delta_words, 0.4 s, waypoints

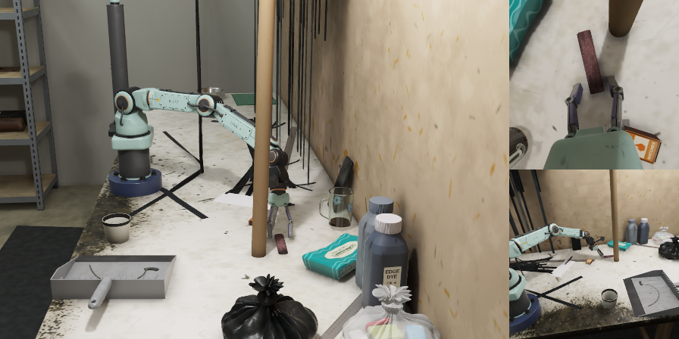R 66 666 1512, 3 85 -53, -100 0 -6, 42. Camera 686, 0 31 95, 100 0 0

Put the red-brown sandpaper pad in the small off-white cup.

R right 0 close 25
